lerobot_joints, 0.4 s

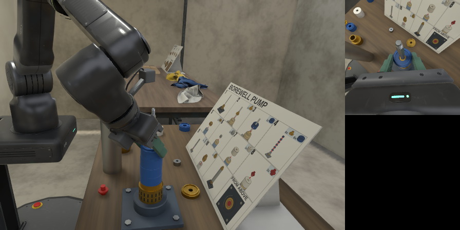R joints 55 47 68 41 77 67, 450 -394 892, 47 45 -76, 69 -72 0, 51. Torso joints 387. Base. Camera 406 -839 1129, 18 92 -33, 98 -17 6
{"j1.pos": 54.9, "j2.pos": 46.7, "j3.pos": 68.0, "j4.pos": 40.9, "j5.pos": 76.6, "j6.pos": 67.4, "grip.pos": 46, "t1.pos": 387.4, "forward.pos": 0.0, "left.pos": 0.0, "turn_left.pos": 0.0}

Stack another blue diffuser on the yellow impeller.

{"j1.pos": 55.0, "j2.pos": 46.8, "j3.pos": 68.0, "j4.pos": 40.9, "j5.pos": 76.5, "j6.pos": 67.3, "grip.pos": 59, "t1.pos": 387.2, "forward.pos": 0.0, "left.pos": 0.0, "turn_left.pos": 0.0}
